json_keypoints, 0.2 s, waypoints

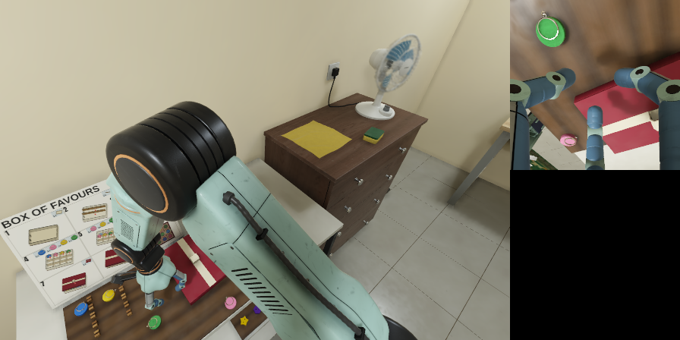R 419 189 78, 0 -1 -100, 61 -79 1, 45, tips 0 -30 147, 26 15 147, -27 15 147. Base. Camera 36 159 779, 61 -46 -65, -60 -80 0
{"arm": {"points": [418.6, 189.7, 197.5, 398.8, 214.6, 77.3, 438.3, 163.0, 77.7], "thumb": [0.0, -30.4, 146.9], "index": [26.3, 15.0, 146.6], "middle": [-26.5, 15.4, 147.0]}, "base": [0.0, 0.0, 0.000]}

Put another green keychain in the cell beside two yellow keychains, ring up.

{"arm": {"points": [395.8, 234.5, 174.5, 371.5, 256.4, 54.6, 418.4, 211.8, 54.4], "thumb": [0.0, -31.2, 147.0], "index": [26.1, 14.8, 146.5], "middle": [-26.5, 15.2, 147.0]}, "base": [-0.2, 0.2, 0.000]}
